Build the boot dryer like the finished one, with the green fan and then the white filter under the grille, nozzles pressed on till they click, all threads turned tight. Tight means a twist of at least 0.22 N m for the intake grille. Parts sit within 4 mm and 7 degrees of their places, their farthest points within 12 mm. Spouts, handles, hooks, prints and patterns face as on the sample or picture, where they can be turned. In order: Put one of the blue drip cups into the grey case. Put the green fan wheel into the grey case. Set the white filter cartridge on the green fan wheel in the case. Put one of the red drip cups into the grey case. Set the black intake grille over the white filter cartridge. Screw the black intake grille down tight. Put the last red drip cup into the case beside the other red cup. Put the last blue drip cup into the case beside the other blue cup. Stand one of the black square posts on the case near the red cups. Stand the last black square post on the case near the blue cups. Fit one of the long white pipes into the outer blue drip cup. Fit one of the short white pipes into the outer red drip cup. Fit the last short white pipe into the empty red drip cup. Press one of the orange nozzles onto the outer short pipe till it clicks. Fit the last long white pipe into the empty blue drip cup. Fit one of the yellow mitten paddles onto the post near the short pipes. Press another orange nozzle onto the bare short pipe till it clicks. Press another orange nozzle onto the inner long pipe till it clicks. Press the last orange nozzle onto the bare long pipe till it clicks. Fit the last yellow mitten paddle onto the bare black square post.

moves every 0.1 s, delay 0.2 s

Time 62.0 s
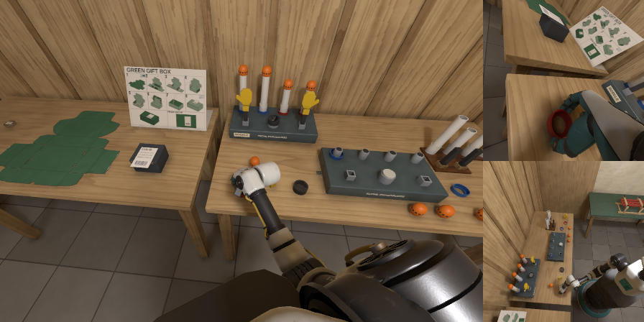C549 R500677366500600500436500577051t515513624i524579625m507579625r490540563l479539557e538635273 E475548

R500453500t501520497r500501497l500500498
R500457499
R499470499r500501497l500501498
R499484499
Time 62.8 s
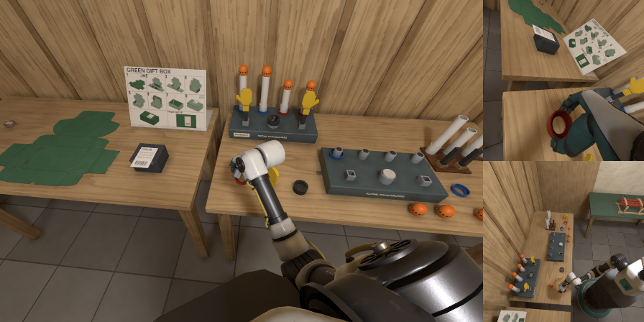C549 R500656366500600500436500577051t515512624i524578625m507578625r490542556l478541551e537634277 E475548

Rr499501499 B498498501
B496495502
R500498499 B492492503
B489489505
B485485506
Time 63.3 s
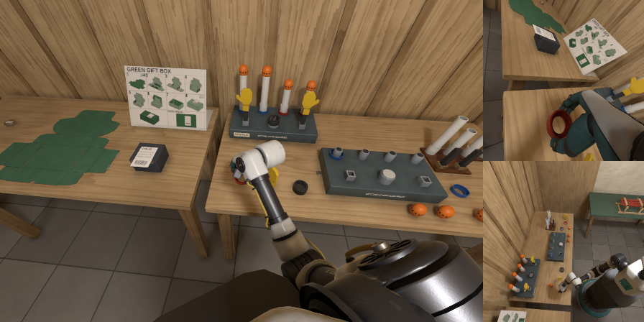C549 R501657366500600500436500577051t515512624i524578625m507578625r490542556l478541551e539634277 E475548

B482481508
B479478509
B477476510
B474473511
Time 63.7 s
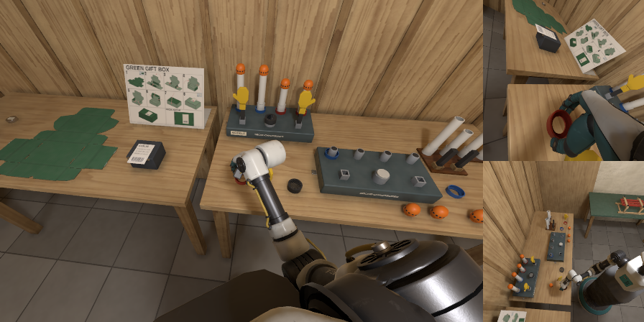C549 R501656366500600500436500577051t515512624i524578625m507578625r490542556l478541551e538634277 E475548

B472471512
B470469513
B468467513
B467465514
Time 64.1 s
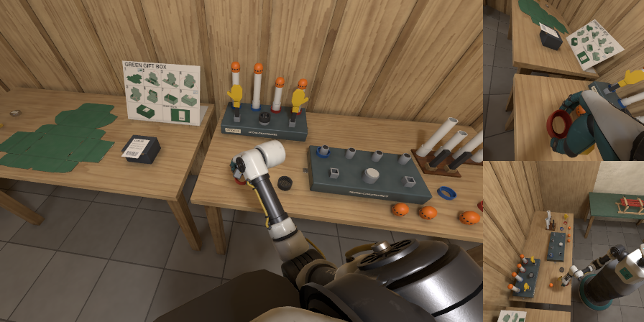C549 R500656366500600500436500577051t515512624i524578625m507578625r490542556l478541551e538634277 E475548

B465463515
B464462516
B463461516
B463461516
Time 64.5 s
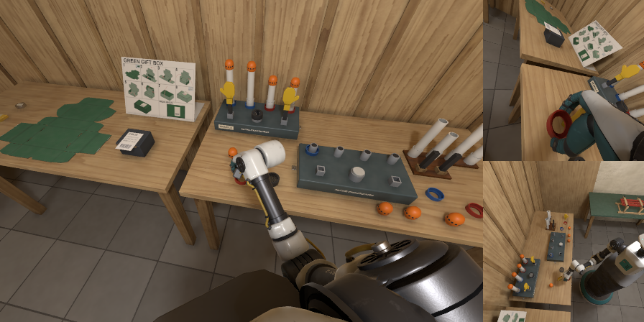C549 R500656366500600500436500577051t515512624i524578625m507578625r490542556l478541551e538634277 E475548

B463462515
B464462515
B465462516
B465463516
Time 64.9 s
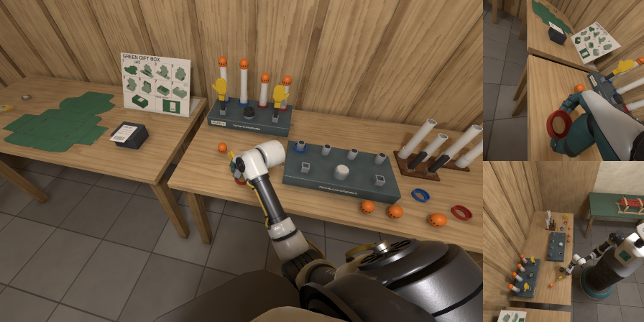C549 R500656366500600500436500577051t515512624i524578625m507578625r490542556l478541551e537634277 E475548

B466465515
B467466514
B469468513
B471470512
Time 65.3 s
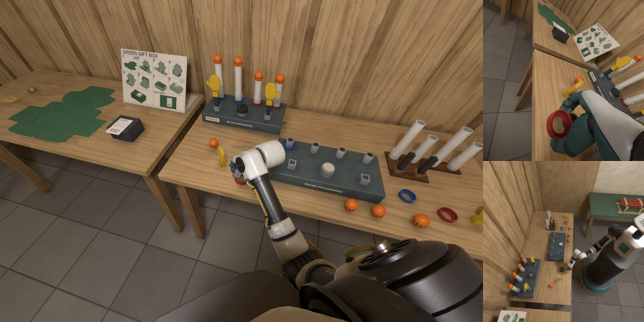C549 R500656366500600500436500577051t515512624i524578625m507578625r490542556l478541551e537634277 E475548

B474472511
B476475510
B479478509
B481481508
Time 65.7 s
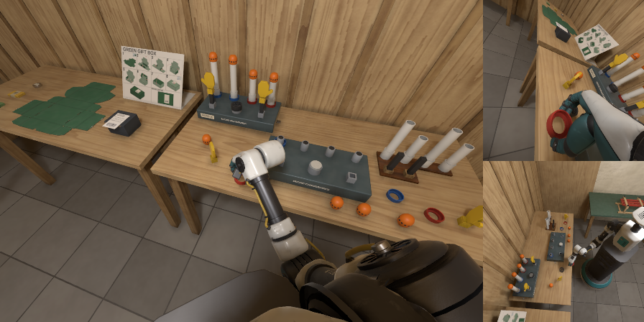C549 R500656366500600500436500577051t515512624i524578625m507578625r490542556l478541551e537634277 E475548

B485484507
B487487505
B491491504
B494494502
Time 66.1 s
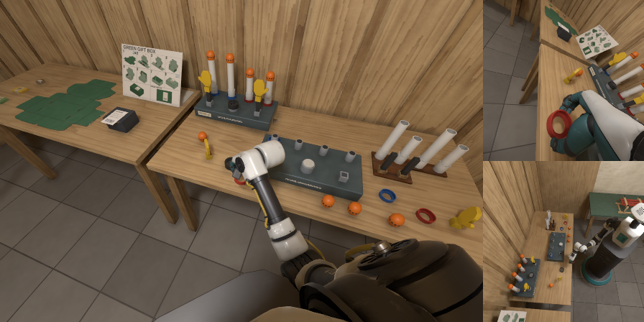C549 R500656366500600500436500577051t515512624i524578625m507578625r490542556l478541551e536634277 E475548

hold
hold
hold
hold
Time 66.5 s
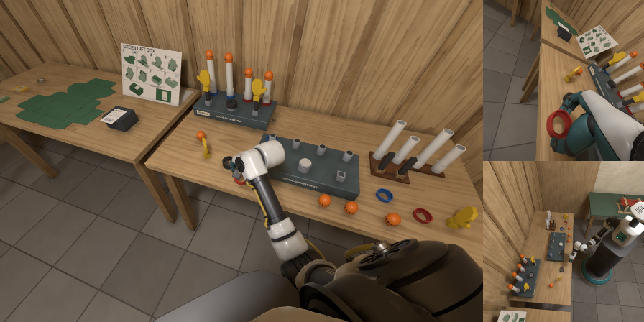C549 R500656366500600500436500577051t515512624i524578625m507578625r490542556l478541551e537634277 E475548

hold
hold
hold
hold
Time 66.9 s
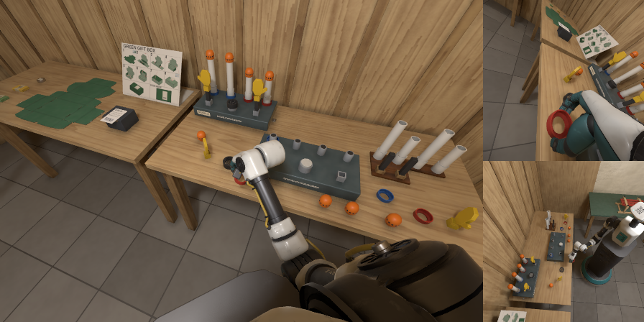C549 R500656366500600500436500577051t515512624i524578625m507578625r490542556l478541551e537634277 E475548

hold
R512497505500501500500
R526496512500502500500
R543494520500503500500
R550493523500504500500
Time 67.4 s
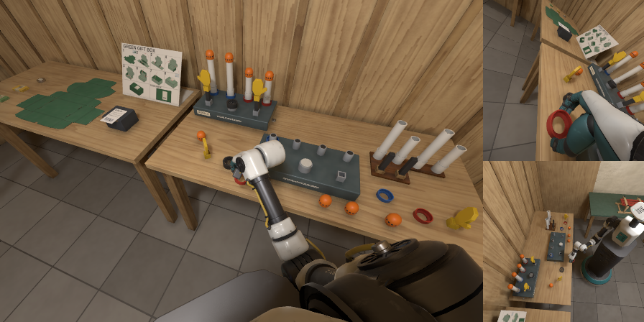C549 R503656368500600500437500578051t515512624i524578625m507578625r490542556l478541551e543633279 E475548

R556491525500505500500
R556490525500505500500
R555489525501504500500
R555489526501504500500
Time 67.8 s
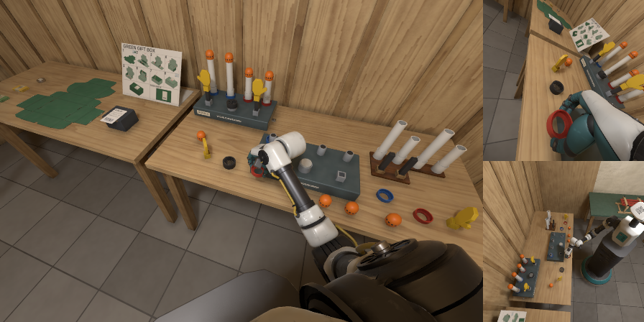C549 R521654376500600499441500581051t515512624i524578625m507578625r490542556l478541551e564626286 E475548

R555489526501505500500
R556489526500505500500
R556489526500505500500
R556490526500504499500
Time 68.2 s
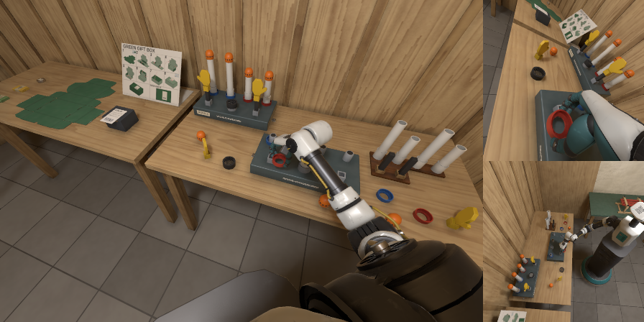C549 R542651387500600500446500584051t515512624i524578625m507578625r490542556l478541551e580614292 E475548

R556491525500505499500
R556492525501505499500
R554494524501505500500
R552496524501504500500
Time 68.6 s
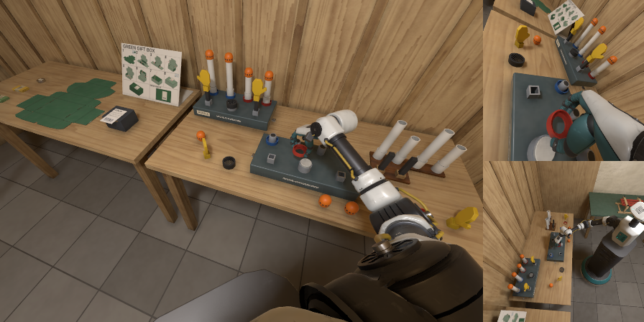C549 R564648397500600500451500587051t515512624i524578625m507578625r490542556l478541551e587604298 E475548

R544500520500503500500
R534503516500503499500
R520506509
R511506504
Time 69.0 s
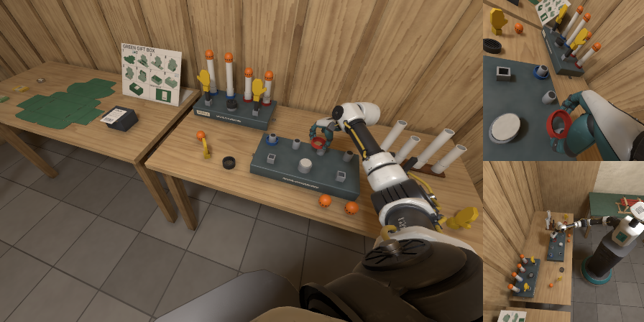C549 R583647405499600500456500590051t515512624i524578625m507578625r490542556l478541551e583598306 E475548

R504504500
R501501499
hold
R499498498
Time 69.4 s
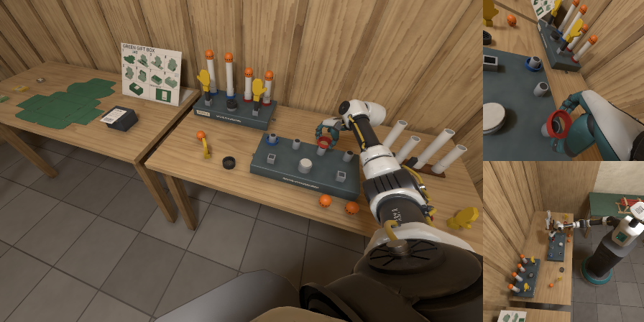C549 R587650408500600500457500590051t515512624i524578625m507578625r490542556l478541551e581597309 E475548

hold
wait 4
R499497497
hold
hold
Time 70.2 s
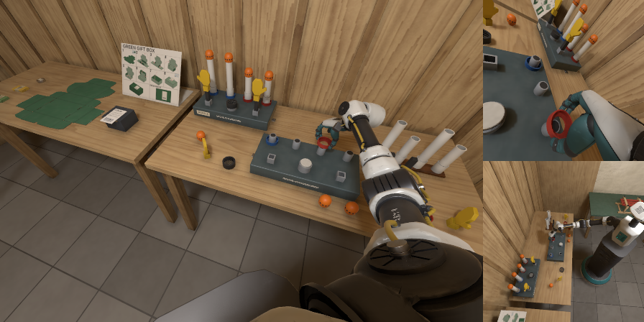C549 R587650408500600500457500590051t515512624i524578625m507578625r490542556l478541551e581598309 E475548

hold
R499503498
R499508497
R499513497
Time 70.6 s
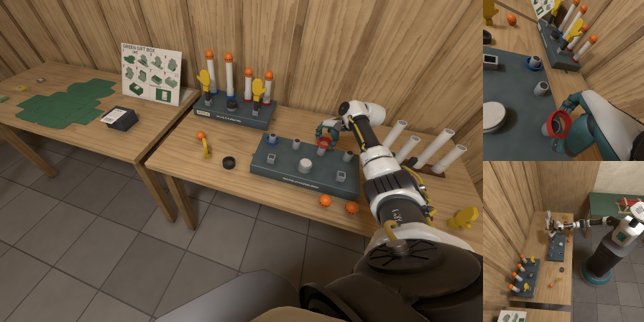C549 R587650407500600500457500590051t515512624i524578625m507578625r490542556l478541551e581598308 E475548

R499515498
R499518498
R498518498
R499516498500501500500
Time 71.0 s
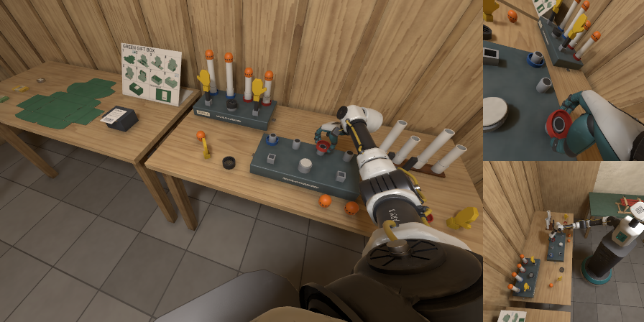C549 R587657407500600500457500590051t515512624i524578625m507578625r490542556l478541551e578599309 E475548

R499513498
R499508498
R499504498
hold
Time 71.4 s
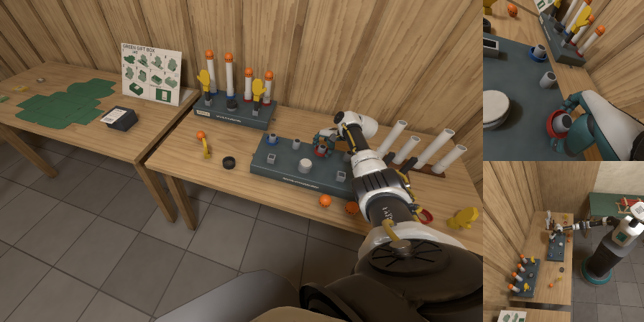C549 R587663407500600500458500591051t515512624i524578625m507578625r490542556l478541551e575599311 E475548

R499499498
hold
hold
R499497498500499500500t501515498i499493499m499492498
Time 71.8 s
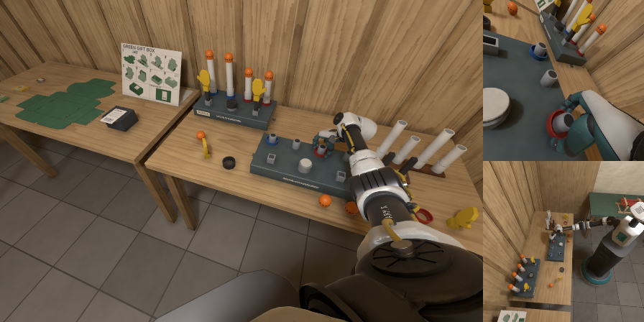C549 R587664407500600500457500591051t515512624i524578625m507578625r490542556l478541551e575599312 E475548

R499497498500498500500t500505500i500498500m500497500
R499497497500499500500t500499500i500501500m500501500
R499495497500501500500t500497500i500503500m501503500
R499484497t500496500i500505500m500505500
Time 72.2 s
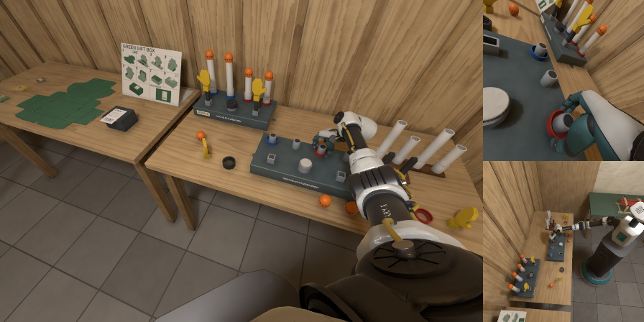C549 R587664407500600500456500590053t515511624i524579625m506579625r490542556l478541551e574598312 E475548

R499471498t500490500i500512500m500512500r500500503l500499502
R499461497t500493500i500509500m500509500r500499504l501498505
R498461497t500497500r500498507l500499504
R493470497500499500500r500500504
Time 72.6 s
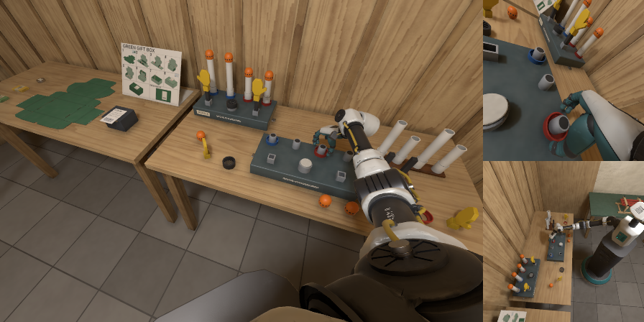C549 R587656407500600500457500590072t515503624i524589626m507590625r490542558l478540553e579599309 E475548

R483482498r500500504l500500502
R466491497500498500500r500500502
R449494496500496500500r500500502
R439496495500495500500r500500502l501500502
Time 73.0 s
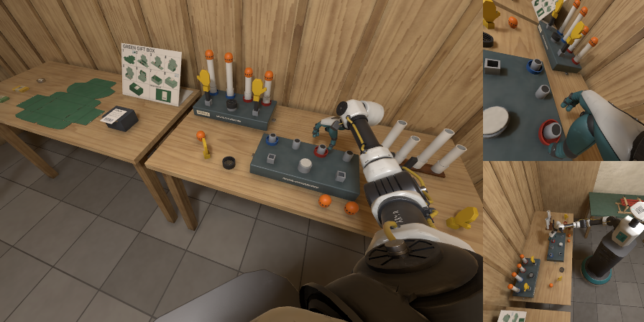C549 R581648407500600500456500590072t515503624i524590625m507590625r490541564l478540557e581599307 E475548

R437498496500496500500
R437500496500496500500r500499501
R438502496500496501500r500499501l500500501
R438503496500495501500
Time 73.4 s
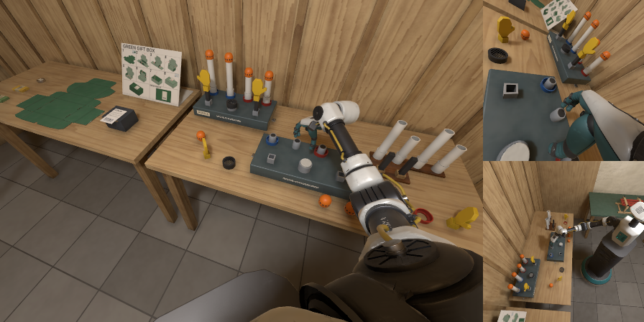C549 R559648406500600500451500587072t515503624i524590625m507590625r490541566l479540559e573607306 E475548

R438504496500496500500
R439505496500496500500
R438506496500496500500
R439508496500495500500
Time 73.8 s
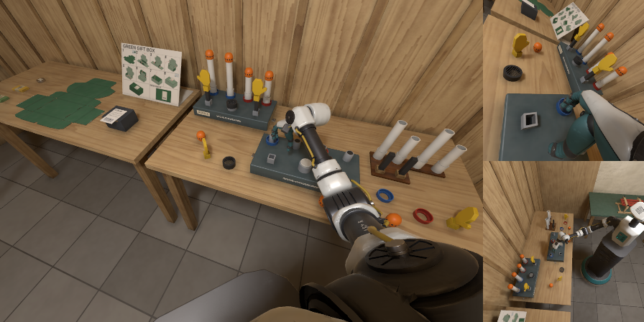C549 R536650405500600500447500584072t515503624i524590625m507590625r490540566l478540559e558614307 E475548

R439509496500495500500
R440511496501495500500
R441513496501496500500
R442517495500496500500
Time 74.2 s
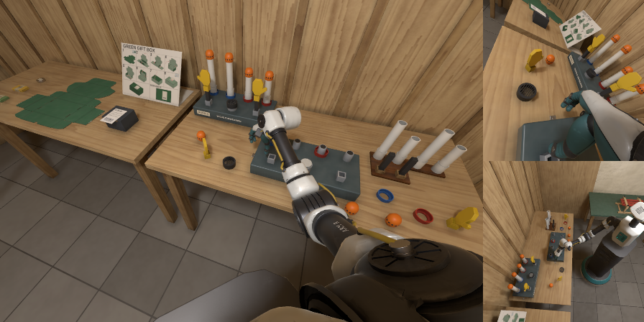C549 R513654404500600500441500581072t515503624i524590625m507590625r490540566l478540559e540617307 E475548

R445519496500496500500
R453522496500496500500
R463523497501497500500
R477520498501498500500
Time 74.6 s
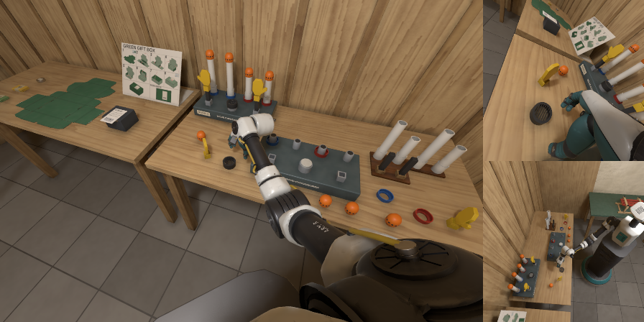C549 R493662402500600499437501578072t515503624i524590625m507590625r490540566l478540559e525615307 E475548

R488517498
R496509499
R498504498
R499500499500499500500
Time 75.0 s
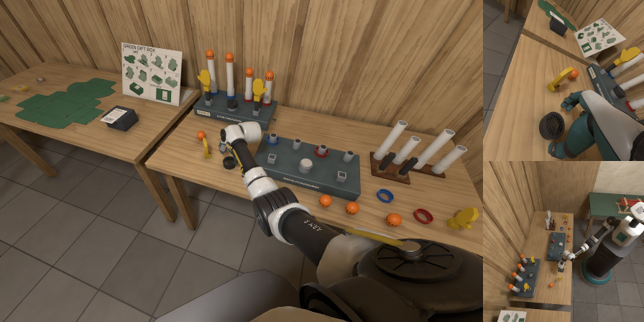C549 R487669402500600500436500576072t515503624i524590625m507590625r490540566l478540559e521614307 E475548

hold
R500498499
hold
hold
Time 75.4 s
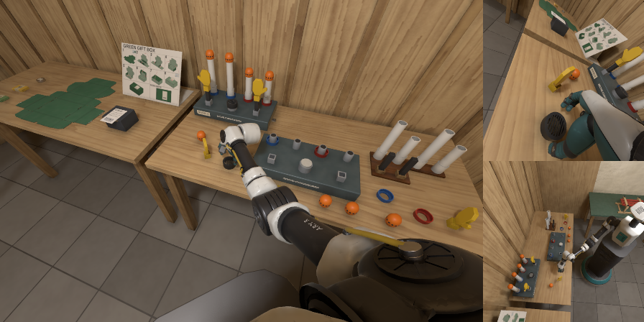C549 R486669402500600500435500576072t515503624i524590625m507590625r490540566l478540559e520613308 E475548

R499508499
R498517500
R498521500
R499516500
R500508499
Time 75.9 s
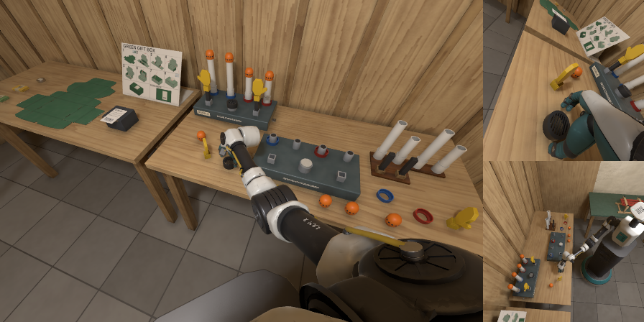C549 R486675402500600499435500576072t515503624i524590625m507590625r490540566l478540559e519612309 E475548

hold
hold
hold
hold
R500499499
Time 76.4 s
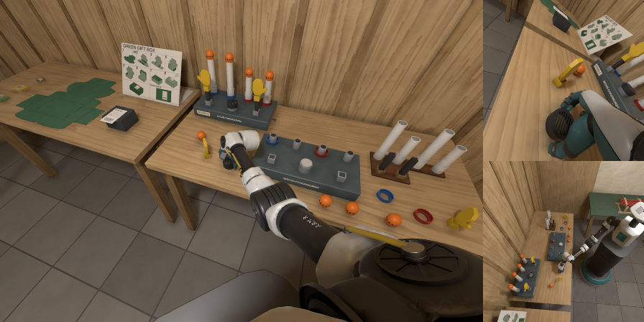C549 R486677403500600500435500576072t515503624i524590625m507590625r490540566l478540559e519611310 E475548

R500499500
hold
hold
hold
Rt500505500i500495500m500495500
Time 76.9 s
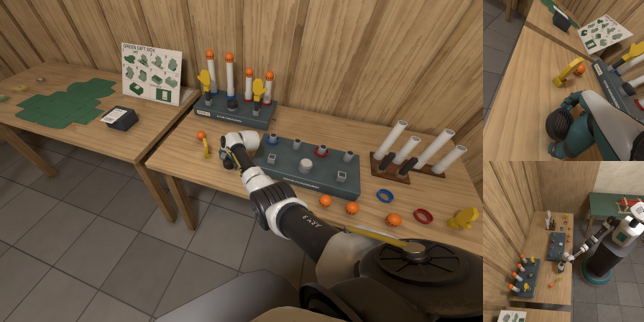C549 R486678403500600500435500576072t515503624i524590625m507590625r490540566l478540559e519611310 E475548

hold
Rt500505500i500495500m500495500
Rt500504500i500495500m500495500
Rt500504500i500495500m500495500
Rt500504500i500495500m500495500
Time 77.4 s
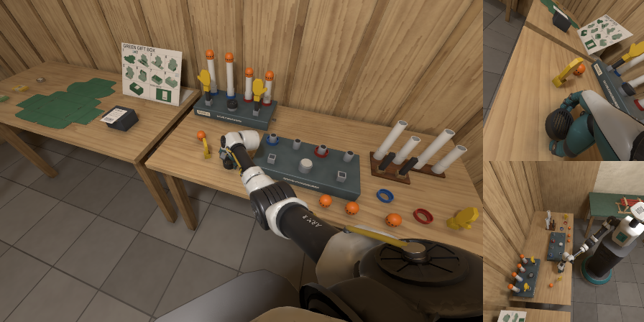C549 R486678403500600500435500576062t515508624i524585625m507585625r490540566l478540559e519611310 E475548

Rt500504500i500495500m500495500
Rt500501500i500499500m500499500
Rt500508500i499497500m500498500r500500499l501500499
Rt501515499i499495500m499495499r500500497l501500497
R499496498t501519498i499492499m499492498
R500484498500499500500t501517498r500500497
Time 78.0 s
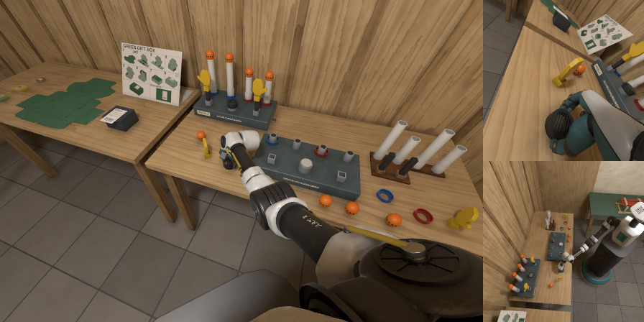C549 R486678403500600500435500576054t515511625i524581626m507581626r490540566l479540559e519611310 E475548

R503470498500496500500t501518498i499489499m500490498r500500497l501500498
R513456496500492500500l501501498
R525451493500489500500i500490499r500500497l500500498
R538452490500487500500r500500497l500500498
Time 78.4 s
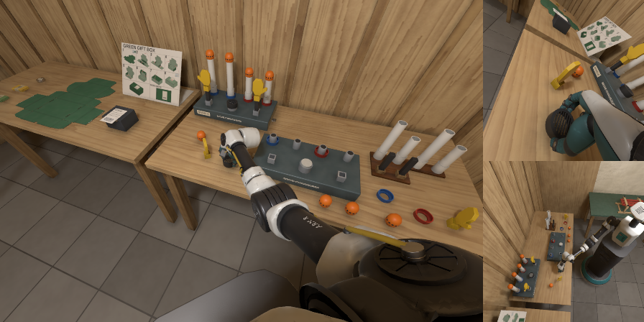C549 R487671403500600500433500574052t515512625i523580626m506580625r490540562l479540556e522613309 E475548

R546459488500486500500
R553467486500485500500i499491499r500501497l500501498
R556473485500485500500
R559479485499486500500
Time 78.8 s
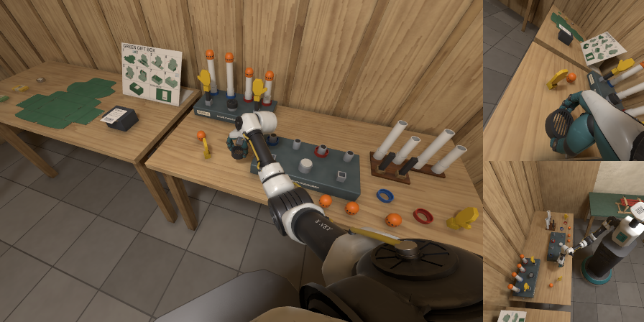C549 R501655399500600501421500562052t515512625i524579626m506580625r490540559l479540553e537616308 E475548

R560483485499486500500t500519497r500501499l500501499
R562486485499486500500
R561490484499486500500
R562493484500486500500r500501499
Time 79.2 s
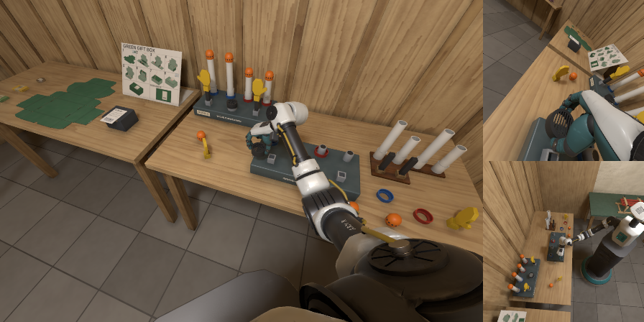C549 R523647394500600501411500546052t515512625i524580626m506580625r490541557l478541552e559613308 E475548

R560496484500486500500
R558499486500487500500
R551502487499488500500
R542504489499490500500
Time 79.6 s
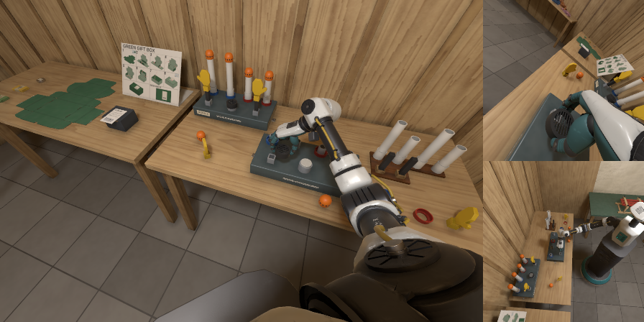C549 R546646389500600501404500529052t514512624i524580626m506580625r490542556l478542551e578605305 E475548

R533505491500492500500
R523507493500495500500
R516507495500496500500t502518498r499501500
R508506496
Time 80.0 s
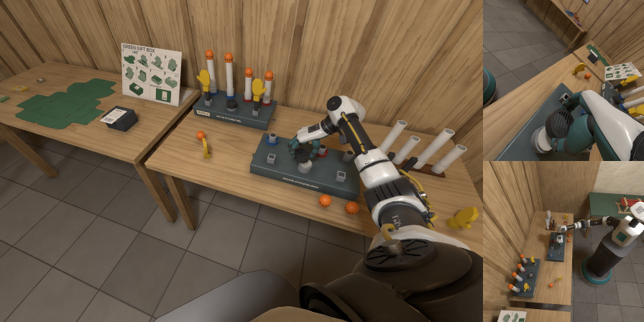C549 R561648385500600500401500517052t514512624i524580626m506580625r490542556l478542551e583600305 E475548

R503504498500498500500
R500502498
hold
R500499498
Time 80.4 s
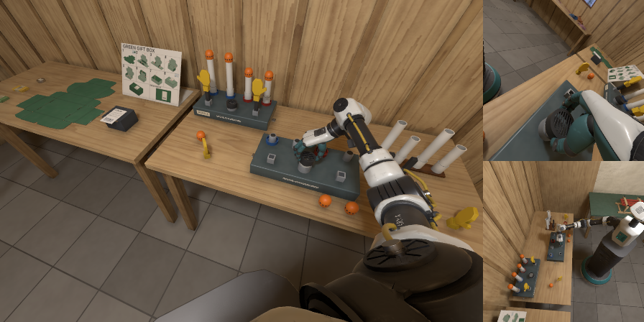C549 R565651385499600500401499514052t515512625i524580626m506580625r490543556l478542551e583600305 E475548

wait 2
R499498499
hold
R498500499
R498504499
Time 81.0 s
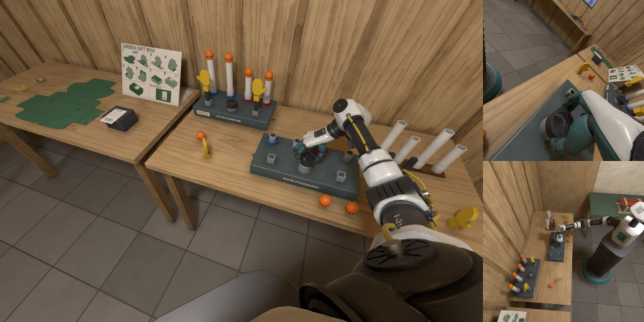C549 R565651385500600500401500514052t515512625i524580626m506580625r490543556l478542551e583600305 E475548

R498506499
R499504499
hold
R499499498
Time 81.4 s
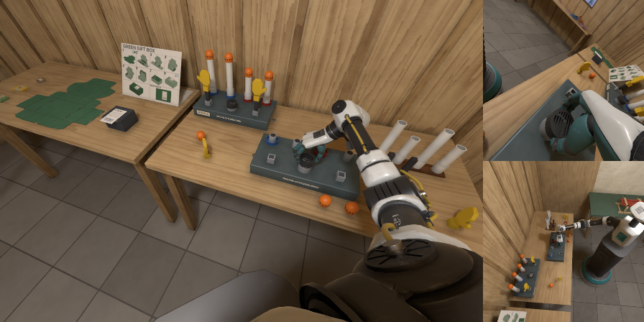C549 R564653385500600500401500514052t515512625i524580626m506580625r490543556l478542551e582601306 E475548

R499499498
hold
hold
R499499498
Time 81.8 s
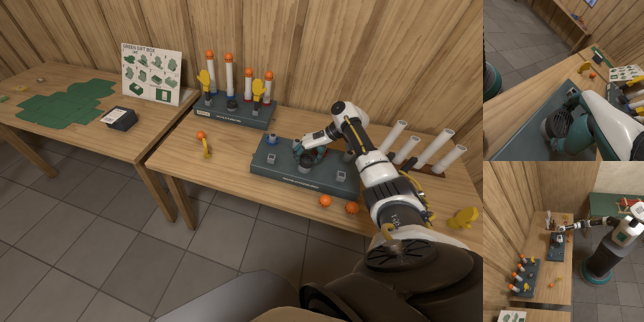C549 R564654385500600500401500514052t515512625i524580626m506580625r490543556l478542551e582601306 E475548

R500500498500498499500
R500501498500492499500
R500501498500485500500
R499501499500480500500
R499502499500479500500
